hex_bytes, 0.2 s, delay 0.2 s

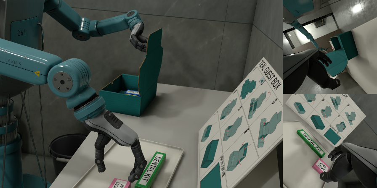R -23 392 597, -1 100 0, 97 1 -24, 54, tips 15 13 124, 21 81 125, 4 81 125. L 56 279 1352, 74 37 -56, 60 0 80, 58, tips 15 -10 124, 21 -83 125, 4 -83 125. Camera 456, 2 34 94, 100 -7 0

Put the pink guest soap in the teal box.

7F98028B38008008006E8800800800800800800800800800800800800800800800655800800800800800800800800800
